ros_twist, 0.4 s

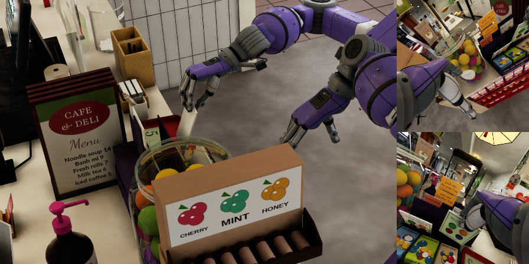R 563 -324 240, 49 17 -86, 87 -3 49, 0, tips 16 38 124, 21 53 126, 4 53 125, -12 50 122. L 415 14 308, 0 0 -100, -100 0 0, 96, tips 15 12 123, 21 -106 124, 4 -106 125, -13 -107 122. Camera 918 932 1123, -22 -77 -59, -94 33 -7

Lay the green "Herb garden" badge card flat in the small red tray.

right_twist: {linear: {x: -0.002, y: -0.078, z: 0.007}, angular: {x: 0.26, y: 0.24, z: -0.54}}
right_gripper: {position: 0.000}
right_thumb: {thumb_x: 0.000, thumb_y: 0.000, thumb_z: 0.000}
right_index: {index_x: 0.000, index_y: 0.000, index_z: 0.000}
right_middle: {middle_x: 0.000, middle_y: 0.000, middle_z: 0.000}
right_ring: {ring_x: 0.000, ring_y: 0.000, ring_z: 0.000}
left_twist: {linear: {x: 0.000, y: 0.000, z: 0.000}, angular: {x: 0.00, y: 0.00, z: 0.00}}
left_gripper: {position: 0.096}
left_thumb: {thumb_x: 0.000, thumb_y: 0.000, thumb_z: 0.000}
left_index: {index_x: 0.000, index_y: 0.000, index_z: 0.000}
left_middle: {middle_x: 0.000, middle_y: 0.000, middle_z: 0.000}
left_ring: {ring_x: 0.000, ring_y: 0.000, ring_z: 0.000}
